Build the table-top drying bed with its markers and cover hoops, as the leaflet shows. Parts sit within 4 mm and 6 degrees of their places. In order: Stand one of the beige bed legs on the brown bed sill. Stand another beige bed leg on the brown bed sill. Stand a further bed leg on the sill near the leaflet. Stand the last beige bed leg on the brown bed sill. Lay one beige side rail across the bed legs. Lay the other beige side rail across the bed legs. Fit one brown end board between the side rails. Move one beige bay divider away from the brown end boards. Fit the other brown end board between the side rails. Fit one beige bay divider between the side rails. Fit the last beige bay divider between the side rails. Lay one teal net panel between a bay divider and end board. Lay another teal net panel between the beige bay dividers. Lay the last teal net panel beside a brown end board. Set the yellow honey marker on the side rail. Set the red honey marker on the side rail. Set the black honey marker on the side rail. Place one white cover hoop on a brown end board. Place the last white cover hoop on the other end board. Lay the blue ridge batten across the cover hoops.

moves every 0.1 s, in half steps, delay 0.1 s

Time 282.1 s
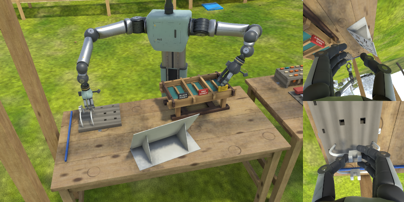C536 R372778622502600500518500402026t500482643i523514644m500526647r477514643e383670686 L595719587444582485483471406034t500527645i523475647m500475647r477475647e661671667

Rt500521491m500473492
Rt500518493i500496500r500496500
Rt500515494i500500501m500476494r500500501
Rt500512495i500503502m500479495r500503502
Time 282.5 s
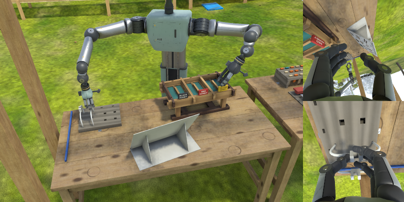C536 R372777623502600500518499402026t500484643i523506642m500528647r477506642e383670687 L595719587444582485483471406034t500527645i523475647m500475647r477475647e661671667

Rt500509497i500504502m500481496r500504502
R500498500t500505498i500506502m500483496r500506502
R500486500t500503499i500506502m500485497r500506502
R502474501t500503499m500486497
R500464503i500503501m500485496r500503501
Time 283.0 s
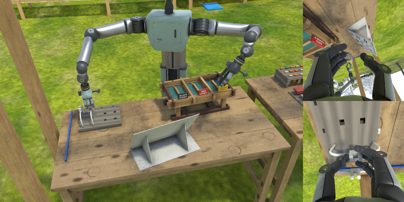C536 R372777622502600500518500402027t500482644i523512644m500526647r477512644e383669687 L595719587444582485483471406034t500527645i523475647m500475647r477475647e661671667

R500458503t500506498m500484496
R505450503500498500500
R512446504500492500500t500509497i500499500r500499500
R541452507500474500500m500485496e498472510
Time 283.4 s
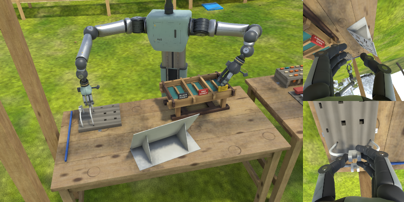C536 R372768622502600500519500402027t500480644i523514645m500524647r477514645e382666689 L595719587444582485483471406034t500527645i523475647m500475647r477475647e661671667

R572458512500454500500e497470515
R596462516500438500500e499478509
R609464518500430500500e500482503
R614466519498426499500e505480493
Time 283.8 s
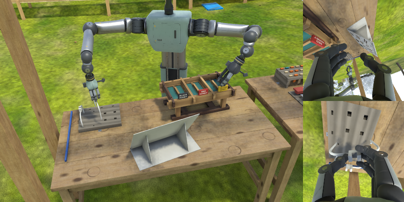C536 R386759624502600500548499412027t500480644i523513645m500524648r477513645e381660693 L595719587444582485483471406034t500527645i523475647m500475647r477475647e661672667

R615468520498424499500t500508498m500486496e509480484
R612468518498426499500e512480476
R612468518500426500500t500507498i500501500r500501500e516476467
R612466518501426498500m500487496e522472459
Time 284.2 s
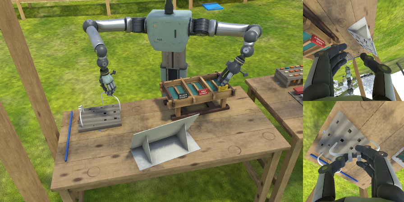C536 R411752628501600500588499452027t500480645i523513645m500524648r477513645e382656691 L595719587444582485483471406034t500527645i523475647m500475647r477475647e661671667

R613466516501426498500t500506498m500488497e529454452
R612466518498426499500m500487496e537452448
R614466519498426499500m500486496e542456444
R611468520501428498500t500507498e548464439
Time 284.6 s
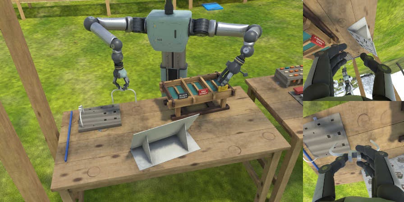C536 R437744631501600500600499507027t500479645i523514645m500524648r477514645e388647681 L595719587444582485483471406034t500527645i523475647m500475647r477475647e661671667

R612466518501426498500e558464435
R612466518500426500500t500508498m500486496e566462434
R612468518498428499500e571464437
R612466518498426499500e579464440
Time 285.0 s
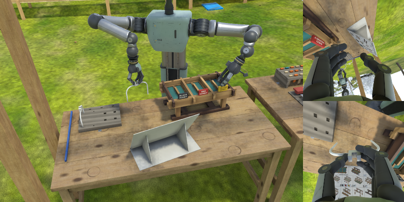C536 R461737635500600500581499559027t500479645i523514645m500524647r477514645e401639667 L596719587444582485483471406034t500527645i523475647m500475647r477475647e661672667

R609468518501426498500e585466445
R612466518501426498500
R612466518498426499500t500507498m500488497
R609468518498428499500
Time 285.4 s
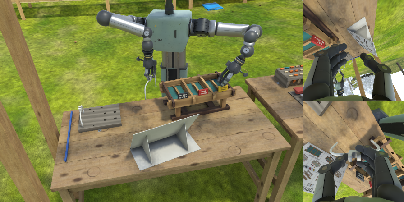C536 R486730638500600500537499593027t500479645i523514645m500524647r477514645e419630655 L596719587444582485483471406034t500527645i523475647m500475647r477475647e661671667

R603470517501434498500
R587476515501442498500t500506498m500487496e583474483
R562488512500458500500
R536504508498474499500i500501500r500501500
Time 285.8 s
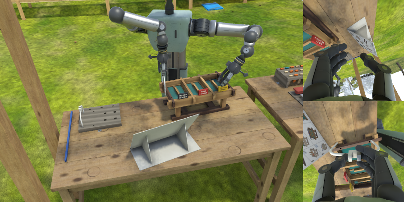C536 R509724642500600500488500599027t500479645i523514645m500524648r477514645e439624649 L596719587444582485483471406034t500527645i523475647m500475647r477475647e661671667

R514514505
R500512503501498498500t500507498
Rt500508497i500499500m500487496r500499500
Rt500509497m500486496
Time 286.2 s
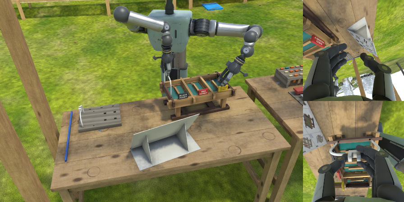C536 R514726642500600500476500597027t500479645i523515645m500524647r477515645e445625647 L596719587444582485483471406034t500527645i523475647m500475647r477475647e661671667

R499498502498500499500
hold
R498500503
hold
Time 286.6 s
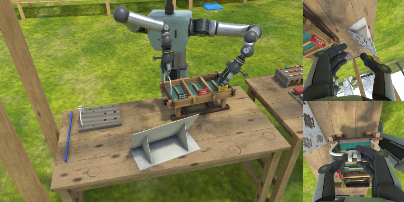C536 R514726642501600500476500597027t500479645i523514645m500524647r477514645e445625647 L596719587444582485483471406034t500527645i523475647m500475647r477475647e661671667

Rt500507498m500487496
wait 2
R498498503
Rr500501500
Ri500501500
hold
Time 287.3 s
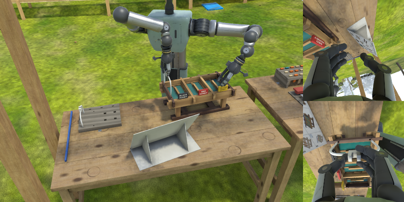C536 R514726642501600500476500597027t500479645i523514645m500524647r477515645e444625647 L596719587444582485483471406034t500527645i523475647m500475647r477475647e661671667

R498498503
hold
R498502503t500508498i500499500m500486496r500499500
R500512503
R502518504500498500500
R499518504
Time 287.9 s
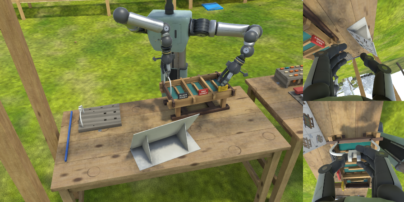C536 R514728642501600500476500597027t500479645i523514645m500524647r477514645e445626647 L596719587444582485483471406034t500527645i523475647m500475647r477475647e661671667

R499514504m500488496
R499512504t500507498i500501500m500489497r500501500
R498510503t500506498
R499510502
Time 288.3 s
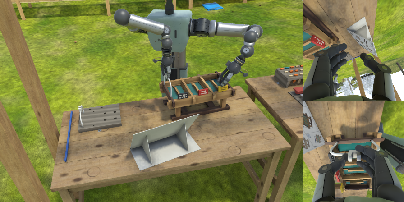C536 R514731643501600500475500597027t500479645i523514645m500524647r477514645e446628645 L596719587444582485483471406034t500527645i523475647m500475647r477475647e661671667

R499506502m500488497
Rm500487496
R498500503
Rt500507498
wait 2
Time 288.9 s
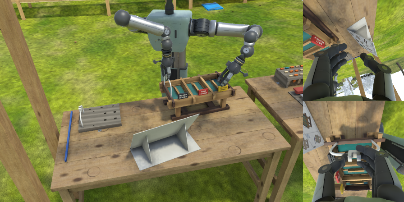C536 R514733642501600500475500597027t500479645i523515645m500523647r477515645e446629644 L596719587444582485483471406034t500527645i523475647m500475647r477475647e661671667

R498510503
R498520503
R499522502
R499518502
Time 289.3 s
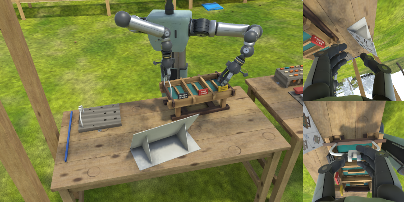C536 R514736643501600500475500597027t500479645i523515645m500523647r477515645e446630644 L596719587444582485483471406034t500527645i523475647m500475647r477475647e661671667

R498510503
hold
hold
hold
hold
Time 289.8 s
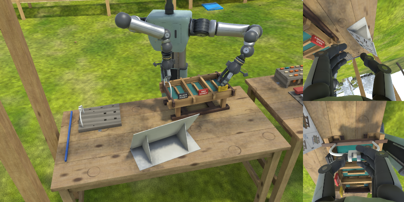C536 R514738642501600500475500597027t500479645i523515645m500524647r477515645e447632643 L596719587444582485483471406034t500527645i523475647m500475647r477475647e661671667

Rt500504499m500493498
R499498502t500499500m500499500
Ri500501500m500501500r500501500
Rt500499500
Rt500499500i500502500m500501500r500502500
Rt500498500i500502500r500502500
R498498503t500495500i500506500m500504499r500506500
R498484503t500493500i500510501m500506499r500510501
R498466503t500499500i500504501m500499499r500504501
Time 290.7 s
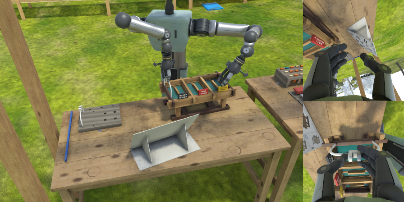C536 R514737642501600500475500597035t500475645i523519645m500528647r477519645e447632643 L596719587444582485483471406034t500527645i523475647m500475647r477475647e661671667

R498450503t500498500i500505501m500500499r500505501
R495442504500502500500t500496500i500507501m500503500r500506501
R473458500500516500500t500492500i500510501m500507500r500510501e471472524
R445484495500532500500m500506500
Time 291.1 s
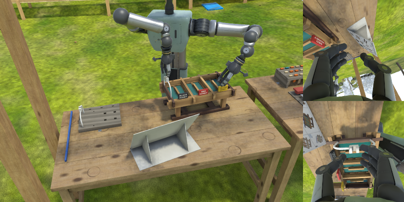C536 R513727642501600500477500597041t500471645i523527646m500530646r477526646e444626646 L596719587444582485483471406034t500527645i523475647m500475647r477475647e661671667

R416506490500546500500i500505500m500502500r500505500
R394522487500558500500
R383528486500566500500m500499500
R382528487500568500500
